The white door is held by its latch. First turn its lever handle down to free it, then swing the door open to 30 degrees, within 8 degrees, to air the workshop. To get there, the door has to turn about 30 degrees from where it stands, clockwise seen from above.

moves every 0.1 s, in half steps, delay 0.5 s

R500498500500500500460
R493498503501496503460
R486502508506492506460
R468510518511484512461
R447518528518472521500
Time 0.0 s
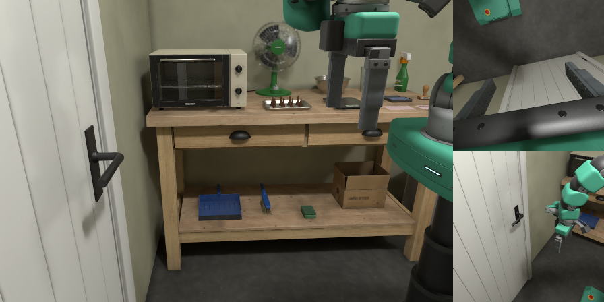C520 R542530365501600501504501400110e583430393

R428524540524462526500
R416526544528456531500
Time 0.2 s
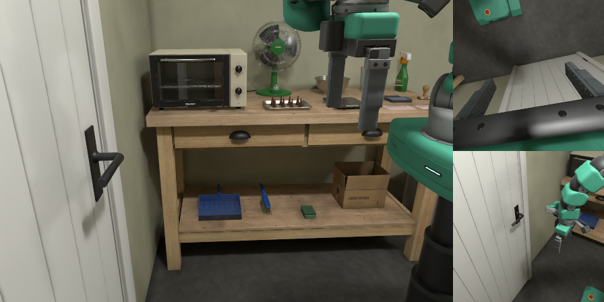C520 R541530365500600501505501400105e583430393

R407526543528454534500
R407526543530452535500
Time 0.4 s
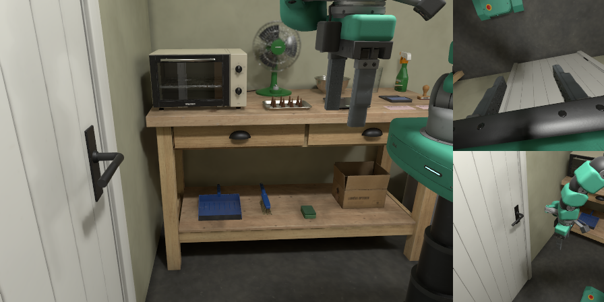C520 R538531367496600505511505401066e583431391

R408526542532452536500
R407526539532452536500
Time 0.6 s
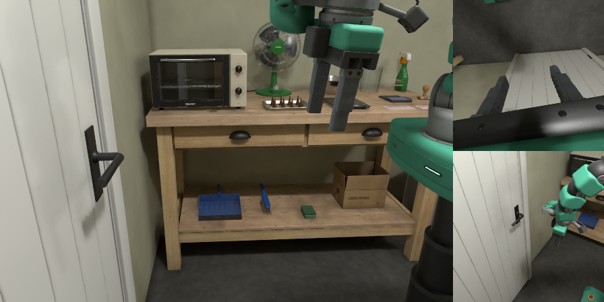C520 R530534371486598512523515404066e582433388

R407524536530452535500
R406524533530450535500
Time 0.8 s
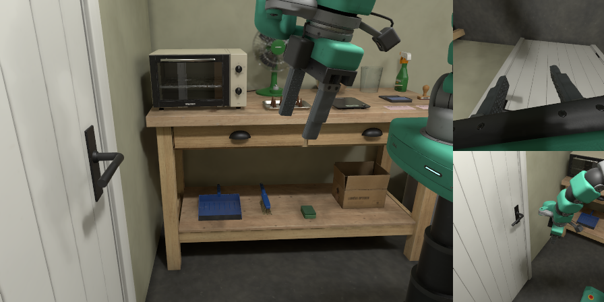C520 R520537375473594518536527411066e582437384

R415524530527454533500
R431520523523462528500
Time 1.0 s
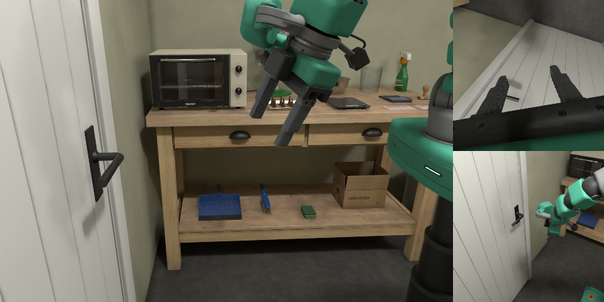C520 R510540380458588522547542423066e581442380

R439516519519466526500
R447516514517470522500
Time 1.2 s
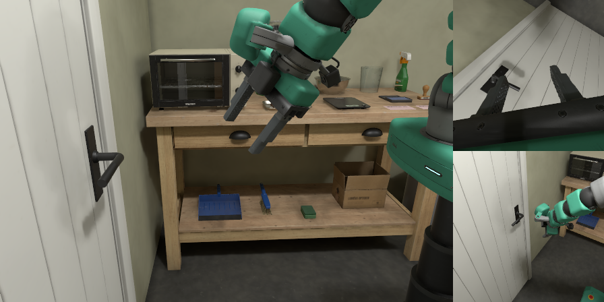C520 R500543383444579523553556437066e581449376

R458514511513476517500
R464510508512480515500
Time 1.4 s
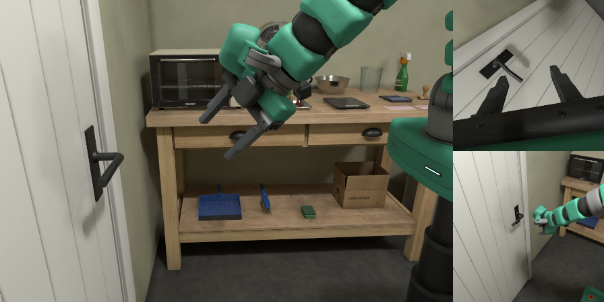C520 R490546387432570520556568453066e580459373

R464508508512480515500e488554504
R464506508511480516500
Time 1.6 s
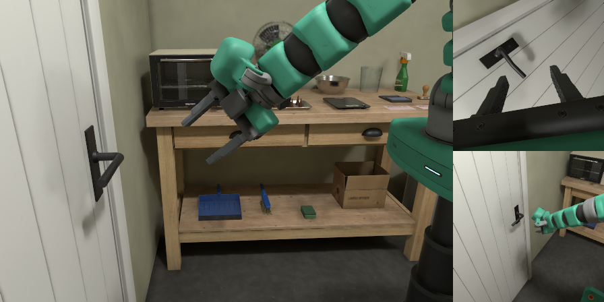C520 R483548388423562516555576465066e580468370

R459506510513480517500
R451510507514476518500
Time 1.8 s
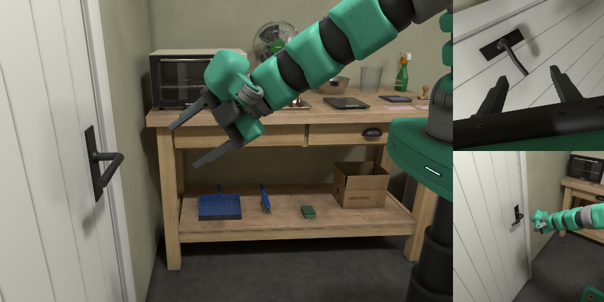C520 R478549389419557512553581474066e580477369

R454512506514476518500
R467506503510482514500
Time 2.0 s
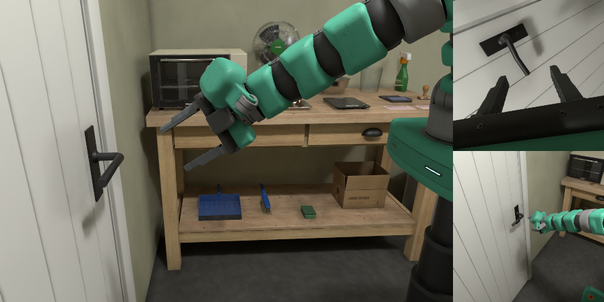C520 R475551390416553508551584481066e579483370

R483500501506490509500
hold
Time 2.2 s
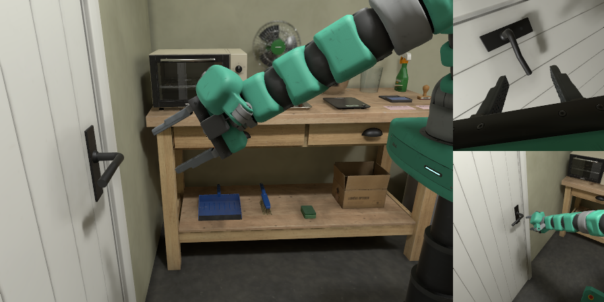C520 R470552390412548504547588489066e575486371

hold
hold
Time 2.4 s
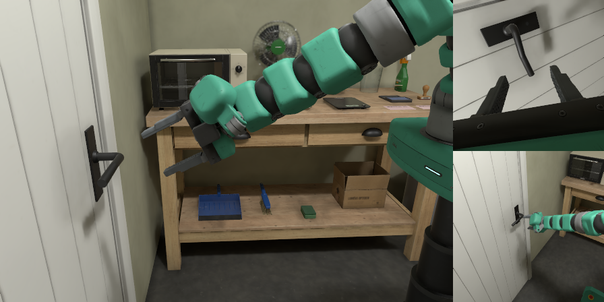C520 R465554391409542499542591497066e571490374

hold
hold
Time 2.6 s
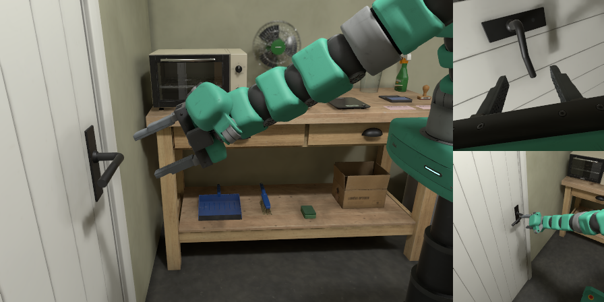C520 R463554391408539497539592501066e569492375

hold
R502496501
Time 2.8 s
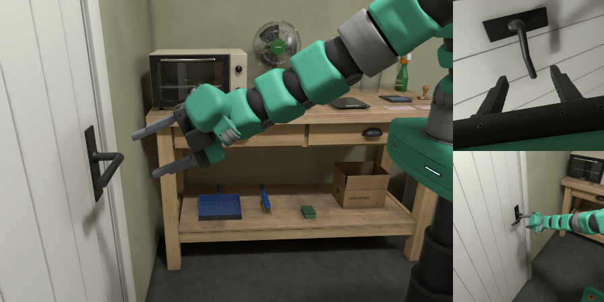C520 R463554391408539496539592502066e568492376

hold
hold
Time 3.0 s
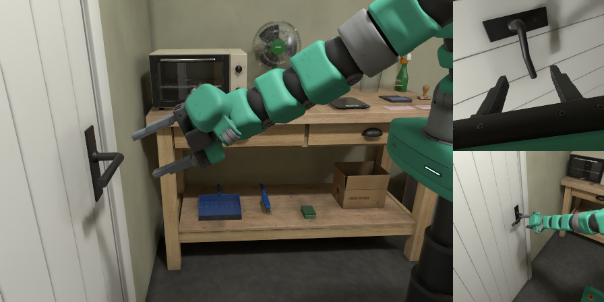C520 R463554391408539496539592502066e568492376

hold
R489502498500498500500
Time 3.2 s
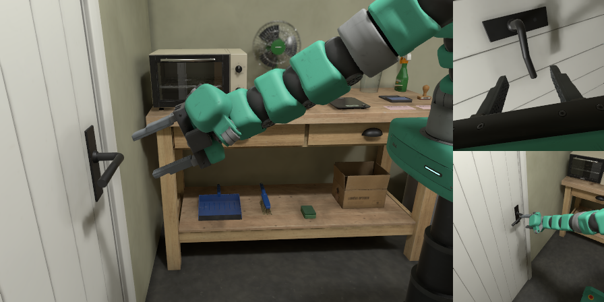C520 R463554391408539496539592502066e568492376

R476508497502498501500
R456516499504498500500e445492527
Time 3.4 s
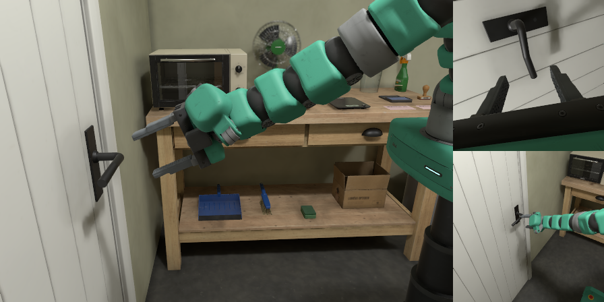C520 R463554391408539496539592502066e568491376

R443520497506498501500e426490536
R436522500507498500500e425500541
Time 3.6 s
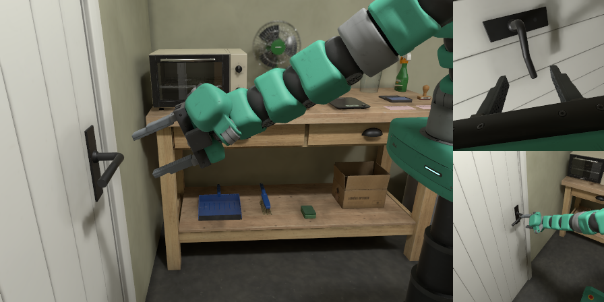C520 R463554391408539496539592502066e568492376

R438520497507496500500e423504544
R448516500506496501500e438506539
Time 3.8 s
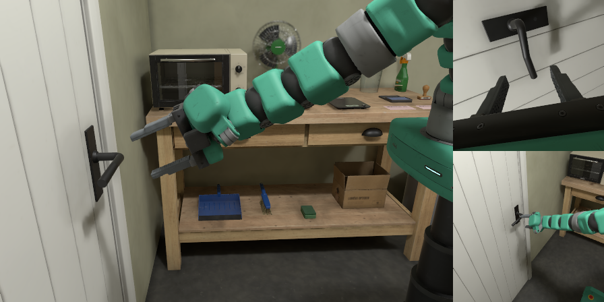C520 R460555390408539496539592503066e566492377

R457514501
R471510501502498501500
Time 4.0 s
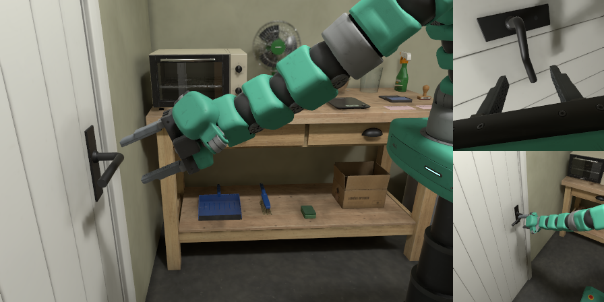C520 R454558390408539496538592505066e558491380

R481504500
hold
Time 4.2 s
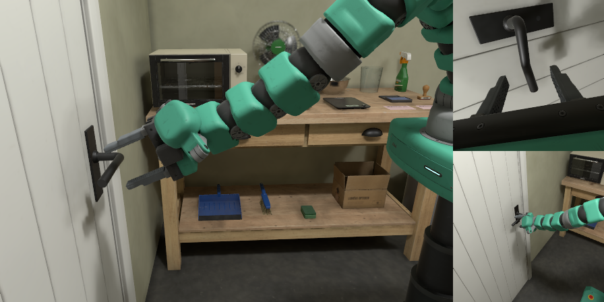C520 R448560389408539497539592508066e551492384

R499498502501498498500
hold
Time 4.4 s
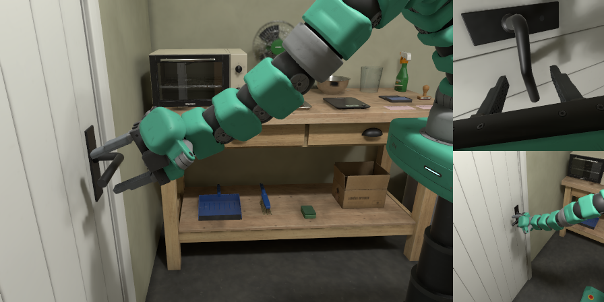C520 R443563389408539497538592510066e545493388

R502498501500500500500
hold
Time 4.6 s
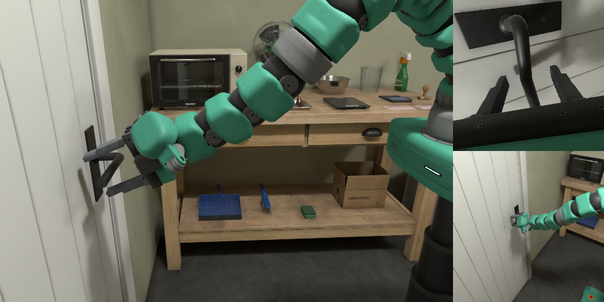C520 R441563389408538496538592510066e543494389

hold
R500496500500500500460
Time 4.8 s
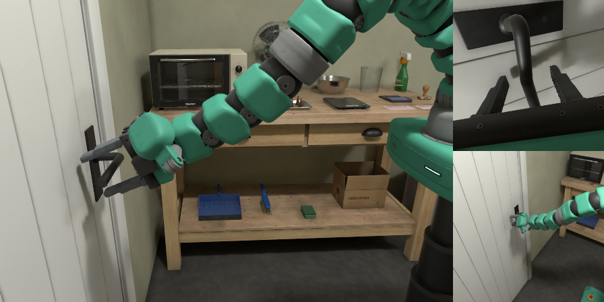C520 R440563389408539496538592511066e543494390

R500496500500500500460
R502498501500500500460
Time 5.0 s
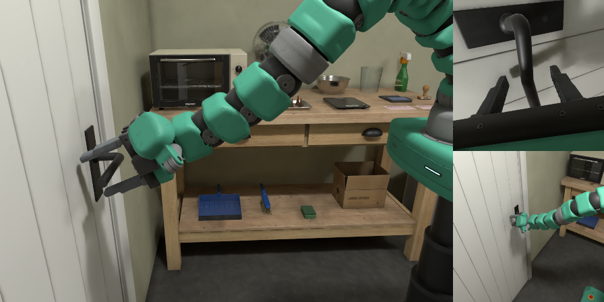C520 R440563389408539496538592511066e543494390

R503498499500500500470
hold
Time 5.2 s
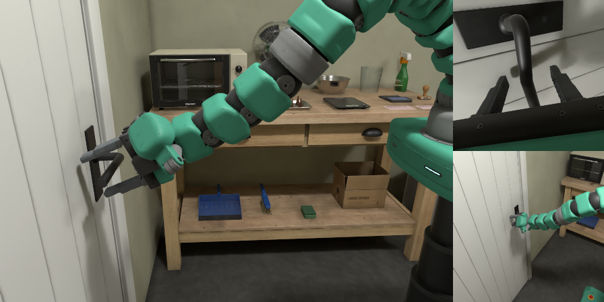C520 R440563389408539496538592511066e543494390

hold
hold
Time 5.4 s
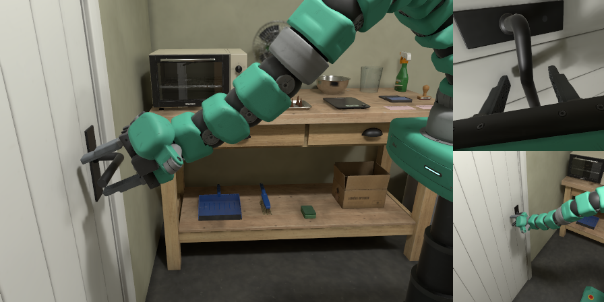C520 R440563389408539496538592511030e543494390

hold
hold
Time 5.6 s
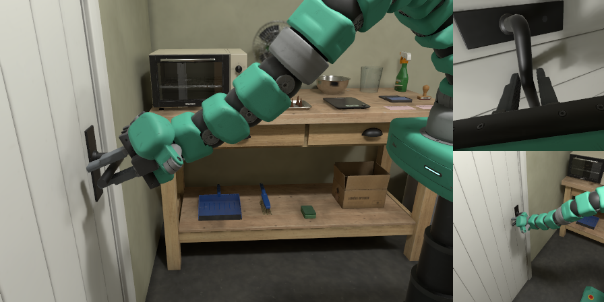C520 R440563389408539496538592511026e543494390

hold
hold
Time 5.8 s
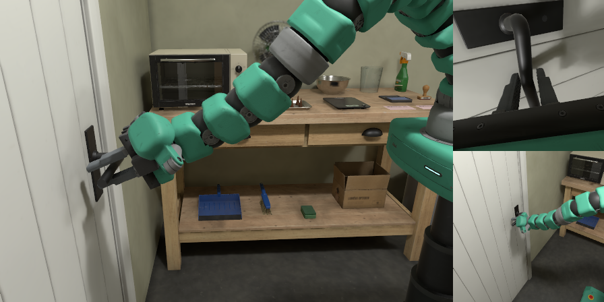C520 R440563389408539496538592511026e543494390

hold
R499500502508500503500
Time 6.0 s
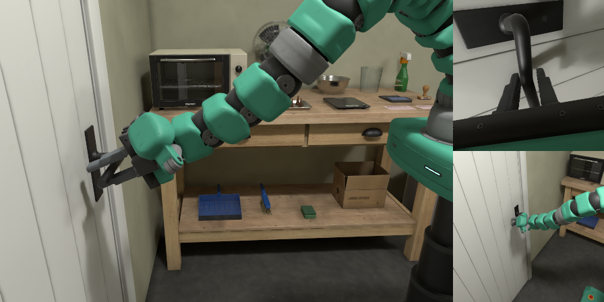C520 R440564389408539496539592511015e543494390

R501506503518500502500
R500514504528500501500
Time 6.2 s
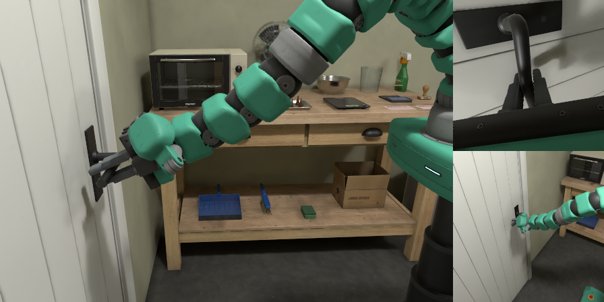C520 R440564389408539496539592511016e543494390

R500518507535500501500
R499520509537500502500
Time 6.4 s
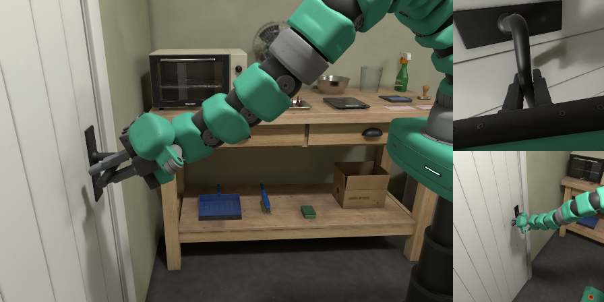C520 R440564389408539496539592511016e543494390

R500520512538500500500
R500522514538500500500
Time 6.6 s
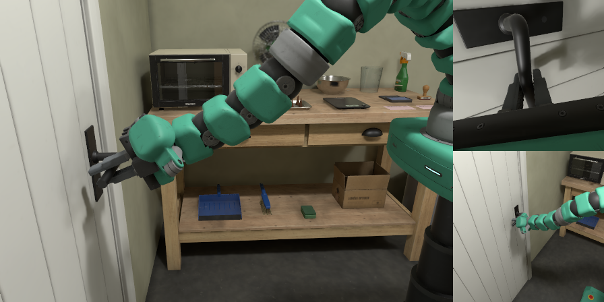C520 R440565389408538498538591516016e542494389

R500520514538500500500
R500518514533500500500
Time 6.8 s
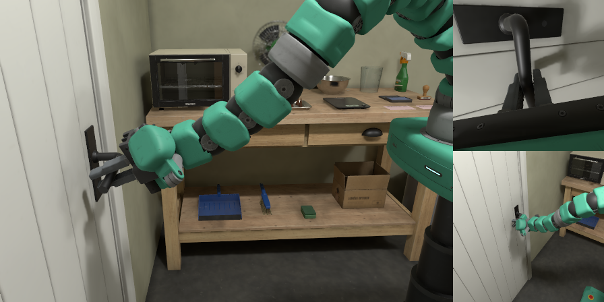C520 R440567390407538503537589528016e541496387

R501514513526500500500
R508510510517502499500
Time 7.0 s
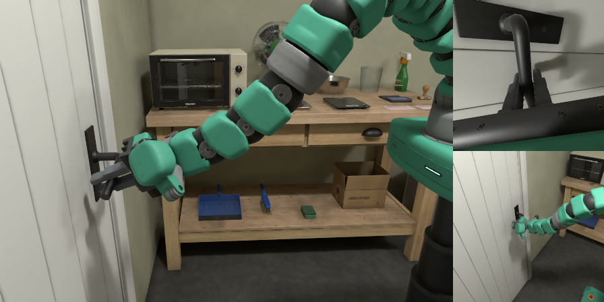C520 R440569390407536508536584540016e539498386

R519506507511504497500
R536502503506506499500
